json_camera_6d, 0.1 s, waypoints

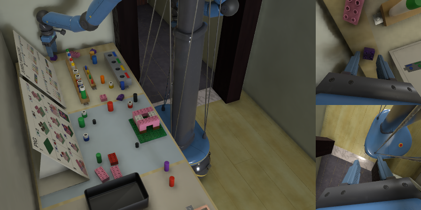R 137 -393 1897, 16 80 58, -54 56 -63, 46. L -615 -309 1860, 0 75 67, -15 66 -74, 45. Base. Camera 1056, 0 -75 -67
{"right": {"position": [0.137, -0.393, 1.897], "rotation": [0.830, 0.209, -0.517, -0.535, 0.559, -0.633], "gripper": 0.046}, "left": {"position": [-0.615, -0.309, 1.860], "rotation": [0.989, 0.100, -0.110, -0.149, 0.659, -0.737], "gripper": 0.045}, "base": [0.000, 0.000, 0.000]}

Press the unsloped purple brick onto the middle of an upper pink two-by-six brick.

{"right": {"position": [0.137, -0.393, 1.896], "rotation": [0.830, 0.209, -0.517, -0.535, 0.559, -0.633], "gripper": 0.046}, "left": {"position": [-0.615, -0.301, 1.866], "rotation": [0.989, 0.104, -0.109, -0.150, 0.659, -0.737], "gripper": 0.045}, "base": [0.000, 0.000, 0.000]}
